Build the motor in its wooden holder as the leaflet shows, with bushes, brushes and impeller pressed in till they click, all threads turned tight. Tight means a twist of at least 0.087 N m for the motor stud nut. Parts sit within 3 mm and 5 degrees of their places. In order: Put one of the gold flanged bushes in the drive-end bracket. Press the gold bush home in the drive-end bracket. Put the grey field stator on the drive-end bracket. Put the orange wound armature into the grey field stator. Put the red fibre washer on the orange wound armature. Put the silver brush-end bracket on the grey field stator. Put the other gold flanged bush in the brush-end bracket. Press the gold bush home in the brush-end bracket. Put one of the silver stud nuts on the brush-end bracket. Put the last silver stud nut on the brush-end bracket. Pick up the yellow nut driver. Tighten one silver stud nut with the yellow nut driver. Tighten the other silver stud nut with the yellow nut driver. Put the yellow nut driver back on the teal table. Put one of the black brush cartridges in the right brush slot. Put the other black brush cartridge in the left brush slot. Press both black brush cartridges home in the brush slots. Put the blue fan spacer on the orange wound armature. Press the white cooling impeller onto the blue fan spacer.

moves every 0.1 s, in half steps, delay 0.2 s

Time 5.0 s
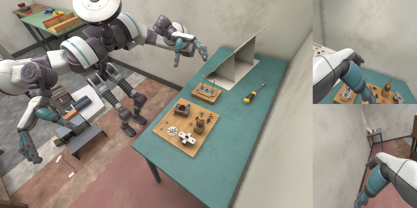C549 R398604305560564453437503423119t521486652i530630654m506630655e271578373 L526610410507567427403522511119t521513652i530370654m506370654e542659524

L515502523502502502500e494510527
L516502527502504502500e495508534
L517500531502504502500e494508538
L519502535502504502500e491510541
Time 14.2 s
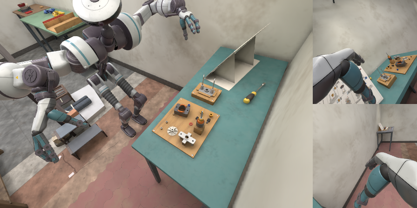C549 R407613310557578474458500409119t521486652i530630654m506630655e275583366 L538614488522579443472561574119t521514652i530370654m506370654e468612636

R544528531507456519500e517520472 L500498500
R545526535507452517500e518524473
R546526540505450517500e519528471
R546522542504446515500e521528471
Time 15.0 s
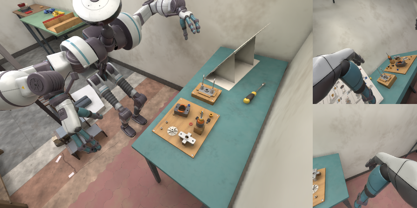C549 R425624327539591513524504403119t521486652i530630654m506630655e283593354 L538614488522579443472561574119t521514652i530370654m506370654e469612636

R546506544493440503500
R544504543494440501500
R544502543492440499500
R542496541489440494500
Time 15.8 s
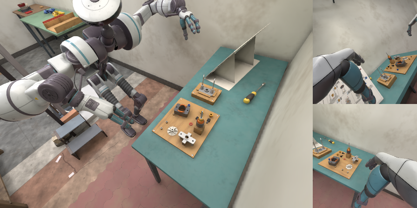C549 R442625345520595524588493453119t521486652i530630654m506630655e296604342 L538614488522579443472561574119t521514652i530370654m506370654e469612636

R536488530486454484500
R534486528487458482500
R533486523487462482500
R531488523487466482500e525514484
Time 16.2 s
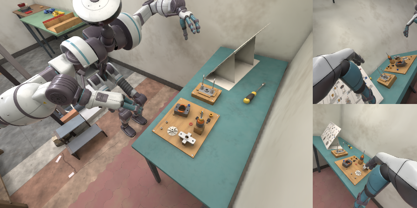C549 R450622352523595521597479490119t521486652i530630654m506630655e303609337 L538614488522579443472561574119t521514652i530370654m506370654e469612636

R529488521489468482500e527512486
R527484519489472482500e522510487
R526488516490476484500
R522488514490480486500
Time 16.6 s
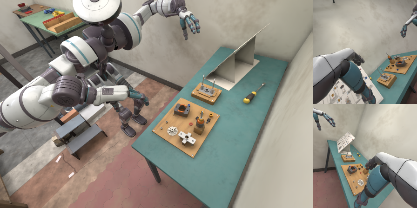C549 R456620356529594518594468512119t521486652i530630654m506630655e308612334 L538614488522579443472561574119t521514652i530370654m506370654e469612636

R519490511492482487500
R515490510494486489500
R511494508495488491500
R509494506495492493500
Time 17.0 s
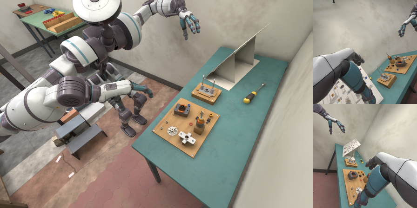C549 R460617358536592516588461528119t521486652i530630654m506630655e312615332 L538614488522579443472561574119t521514652i530370654m506370654e469612636

R508496503497496495500
hold
hold
hold
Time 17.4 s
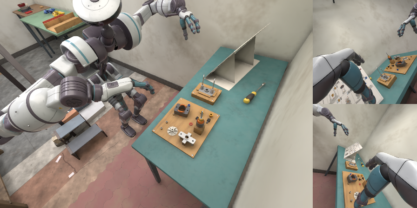C549 R462616359539591515585458533119t521486652i530630654m506630655e313616331 L538614488522579443472561574119t521514652i530370654m506370654e469612636

hold
R500494500 L500494500e504516501
R498484500e502492500 L500484500e511528496
R500470502e504490501 L500470502e515528494
R500462502500498500500e508484499 L500462502e515516492
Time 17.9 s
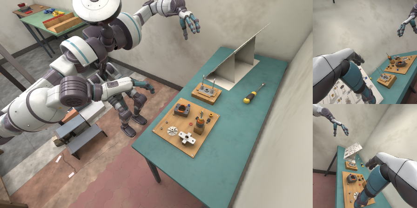C549 R462614359539591515585458533119t521486652i530630654m506630655e314615331 L538612488522579442472562574119t521514652i530370654m506370654e470615635

R500454500e508478499 L500452500e515502492
R500448500e510476500 L500446500e518496491
R500438500500500500500e514478498 L498438500e520492489
R500440500e514476498 L500440500500500498500e518486491
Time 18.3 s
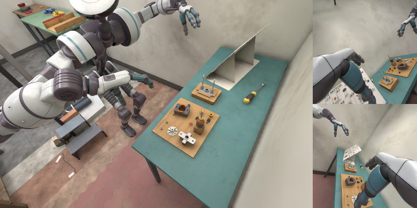C549 R462604360539591516584458533119t521486652i530630654m506630655e316611331 L538601488522579442472562574119t521514652i530370654m506370654e473616634

R500448500e510472500 L500448500e513480492
R500450500e508470499 L500450500e511478494
R500454500e508472501 L498454500e509478493
R500454500e508470501 L500454500e509476495
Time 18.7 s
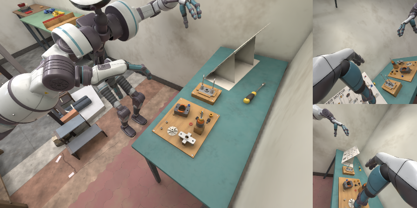C549 R462594360540590515584457534119t521486652i530630654m506630655e318606331 L538591488522579442473562574119t521514652i530370654m506370654e476613632

R500450500e508468501 L502450500e509472493
R500448500498500500500e508466501 L500448500e509470493
R500450500e508466501 L500450500e507470493
R500450500e506464503 L500452500498500500500e507470495
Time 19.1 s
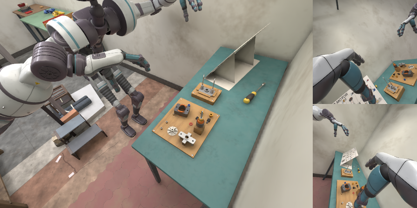C549 R462584360540591515584458534119t521486652i530630654m506630655e320599331 L538581488522578442473562574119t521514652i530370654m506370654e479607631

R500452502e506466503 L500452502e507472495
R500458500e506470503 L500456502e505472495
R500456500e505470505 L500454500e507472493
R500454500e503466505 L500454500e507468493
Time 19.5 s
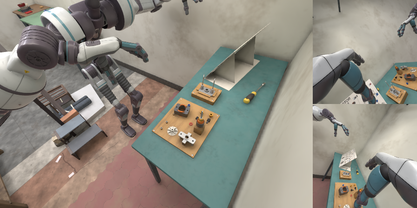C549 R462574360540591515584458534119t521486652i530630654m506630655e322592332 L538572489522578442473563573119t521514652i530370654m506370654e480601629

R500452500e503464505 L498454500e507468493
R500458500500500500500e505468507 L500458502e507470493
R500458500e505470507 L500456500e507472493
R500462500e505472509 L502462500e506474491
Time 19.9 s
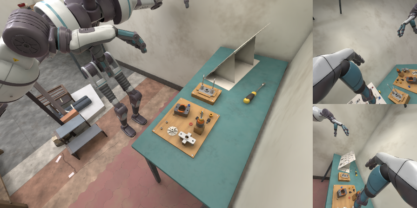C549 R462564360540590515584457534119t521486652i530630654m506630655e323585333 L538561488522578441473563573119t521514652i530370654m506370654e481595628

R502470500e502474511 L502470500502500500500e501476492
R502482498e502480512 L502480500e499484492
R502496498502500502500e505496509 L500494498e502500490
R502506498e508508503 L500504498502500502500e506510491
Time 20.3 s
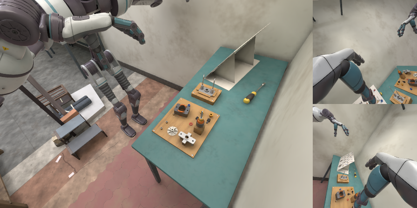C549 R462558360540590515584457534119t521486652i530630654m506630655e323580335 L538556488522578442473562573119t521514652i530370654m506370654e482590627

Re504508499
hold
hold
hold
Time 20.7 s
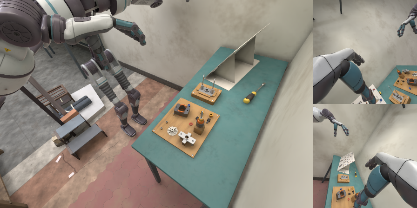C549 R462560359539591516584458533119t521486652i530630654m506630655e324581335 L539557488521579443472561574119t521514652i530370654m506370654e482592625

B501500500
B508500500
B521500500
B537500500
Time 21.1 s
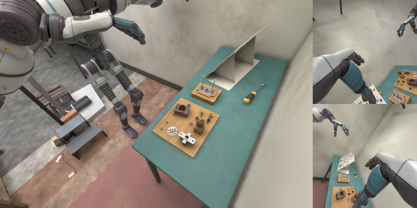C549 R462559359539591516584458533119t521486652i530630654m506630655e325581334 L538556488521579442472562574119t521514652i530370654m506370654e483592625

B550499500
B559499500
R507504493 B563499500
B561499500
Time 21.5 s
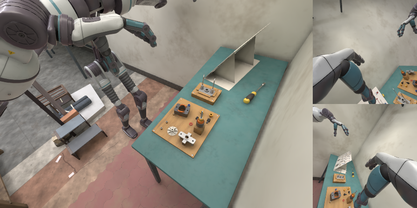C549 R477559348539591515584458533119t521486652i530630654m506630655e339581323 L553557476521579442472561574119t521514652i530370654m506370654e497592613

B555499500
B544499500
B530500500
B515500500
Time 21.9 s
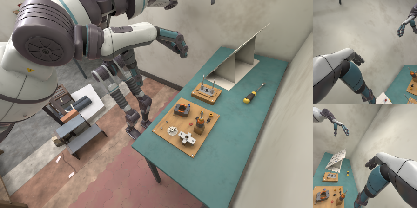C549 R497560331539591516584458533119t521486652i530630654m506630655e357581308 L573557460521579443472561574119t521514652i530370654m506370654e515592599

hold
hold
hold
hold
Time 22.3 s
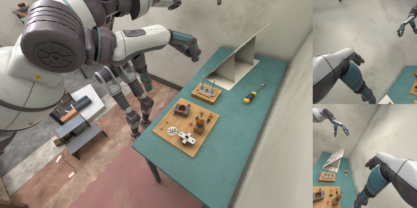C549 R497559331539591516584458533119t521486652i530630654m506630655e360581306 L574557459521579442472561574119t521514652i530370654m506370654e518592596

hold
hold
hold
hold
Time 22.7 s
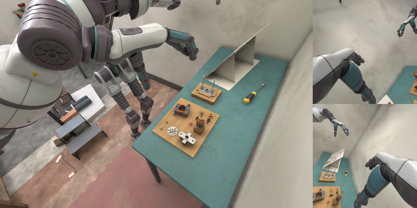C549 R498559330539591516584458533119t521486652i530630654m506630655e359581306 L574557459521579442472561574119t521514652i530370654m506370654e518592596

hold
hold
E505502
E525512
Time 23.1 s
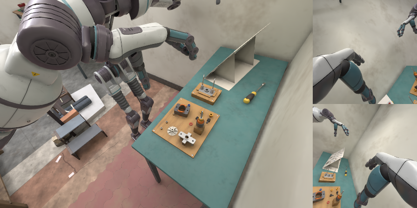C549 R497559331539591516584458533119t521486652i530630654m506630655e359581306 L573557459521579442472561574119t521514652i530370654m506370654e518592596

E556527
E591544
E619558
E634565
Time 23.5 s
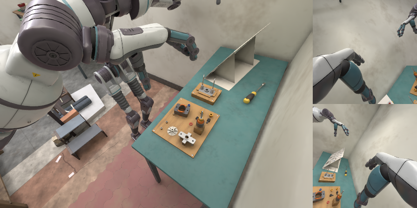C549 R497559331539591516584458533119t521486652i530630654m506630655e359581306 L574557459521579442472561574119t521514652i530370654m506370654e518592596

E632564
E614555
E581539
hold
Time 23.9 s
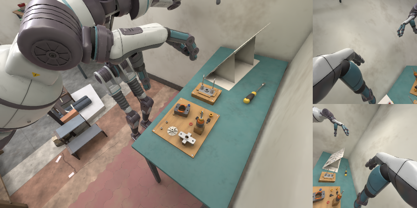C549 R497559331539591516584458533119t521486652i530630654m506630655e359581306 L574557459521579442472561574119t521514652i530370654m506370654e518592596

hold
hold
hold
hold
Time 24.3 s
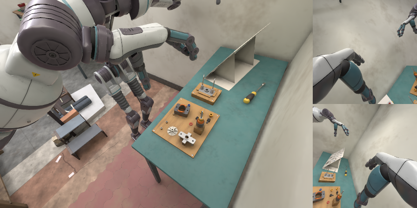C549 R497559331539591516584458533119t521486652i530630654m506630655e359581306 L574557459521579442472561574119t521514652i530370654m506370654e518592596

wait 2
Rm500499500
Ri497500500m500482500
Ri494500500m500450485
Ri493500499m502433457
Ri495500499m503446443
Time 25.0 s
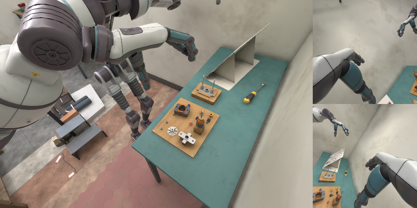C549 R497559331539591516584458533112t521486652i527629653m506608653e359581306 L574557459521579442472561574119t521514652i530370654m506370654e518592596

Rm503475456
hold
Rm500499493
hold
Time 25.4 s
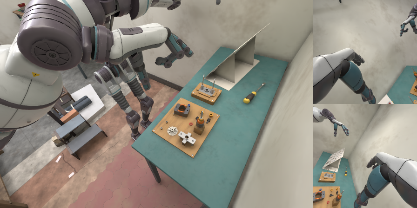C549 R497559331539591516584458533085t521486652i522629653m509555595e359581306 L574557459521579442472561574119t521514652i530370654m506370654e518592596

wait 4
R506502506t500503501i499490502 L500510500t500497501i500503501m500503500
R513504513498498501500t500506501i499486502 L501522502t500494501i500506501m500507500
R526514527492494502500t500509501i500485501 L500542504t500491501i500509501m500510500
R538526540487490506500t500510500i500488500 L501556506t500490500i500510500m500511500
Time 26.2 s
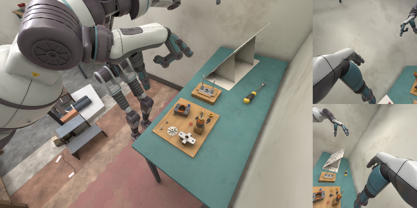C549 R498560332539591516584458534078t522489653i521620654m508554593e361582306 L573559459521579442472561574117t522511653i530374655m506373654e517593596

R551542553481486507500t500511500i500489500 L501570506t500490500i500510500m500511500
R555552560474484507500t500511500i500489500 L501572506t500489500i500510500m500511500
R555558560469482507500t500511500i500489500 L501572506t500489500i500510500m500511500e457538503
R552560557468480505500t500511500i500489500 L501572506t500489500i500511500m500511500e457534503
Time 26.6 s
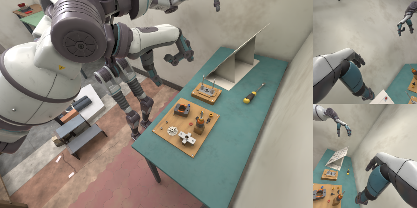C549 R506566340534593509583465544060t522501653i521607654m508554593e375585304 L573570460521579442472561574094t522499653i530385655m506385654e509602597

R549564557469478503500t499511500i500489500 L500574507t500489500i500511500m500511500e455532504
R547570553471476502500t500511500i501489500 L500574507t500489500i500511500m500511500e456534501
R545572550473472502500t500511500i501490500 L500572507t500490500i500511500m500511500
R544576548478468502500t500510500i500496500 L500572504t500491500i500511500m500511500
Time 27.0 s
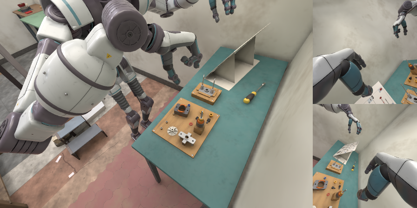C549 R517579350531595492576480562039t521514653i522593654m508554593e391590304 L574584461521579442472561574066t522486653i530399655m506399654e501608597

R543580547485464502500t500510500i500497500 L500572504t500491500i500505500m500505500
R541584543489464502500t500501500i500498500 L499572506t500498500i500504500m500504500
R538584540490462504500t501511498i502485497m500500498 L500572507t500498500
R536586539490462504500t500501500i500499500m500500501 L500572507i500503500
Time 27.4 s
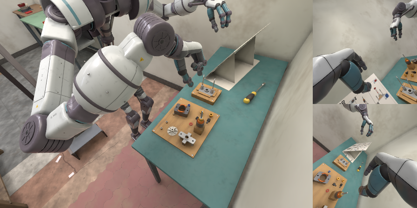C549 R526594360532594486560491580024t521526653i522586654m508554593e403597307 L574599462521579442472562574044t522475653i530410655m506410654e492615596

R534588536491462505500t500503501m500500501 L500572507t500492499i500506499m500503499
R532590532495464508500t500507499i500497499m500500499 L499574506t500498500i500500499m499500500
R528588527497464511500t502519495i503483495m500499496 L501572506i500498500m500499500
R526588524500466516500t499500500i500503501m500500501e556518522 L501572506
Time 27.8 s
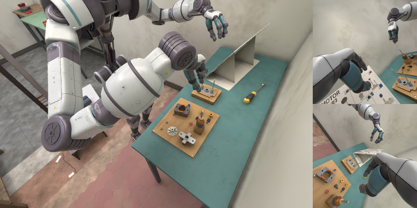C549 R533612368532594489537498593019t521529653i523583654m508554593e413604312 L573614464521579442473562574037t522471653i530415654m506413654e485621595

R526586519503468520500t499493502m500500502 L501572506
R524586516503470524500i498513503 L501572506
R521590515502470527500 L499570506
R518594515502472527500 L500564507e475518490
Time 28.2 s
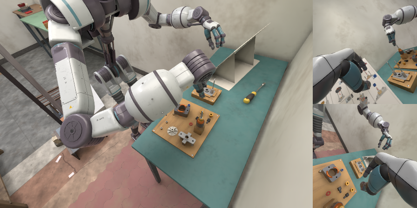C549 R539633373521598497511501599017t521532653i523584655m509554593e425608317 L573630465521579442473562574040t521472653i530411655m506411654e478626592

R513594511501476525500 L500550504e481512493
R510592508499480522500 L499532503
R507580503498486515500 L498514501
R502568503498490508500
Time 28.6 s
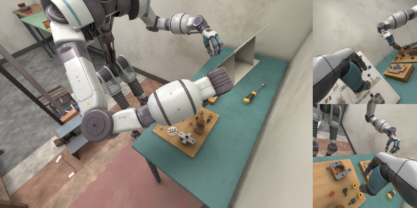C549 R541650375506600501495499600019t521531654i523585655m509554593e437611325 L574640466521579442473562574040t521472653i530411655m506411654e474630590

R500544500 L500500500
R500526500498498501500 L500500500
R500510500
R501502502
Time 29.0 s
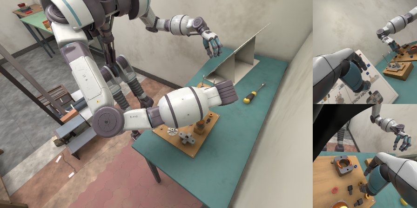C549 R541662375500600500489500599019t521531654i523585655m509554593e440614328 L573642466521579442472562574040t521472653i530411655m506411654e474630590

hold
hold
hold
hold
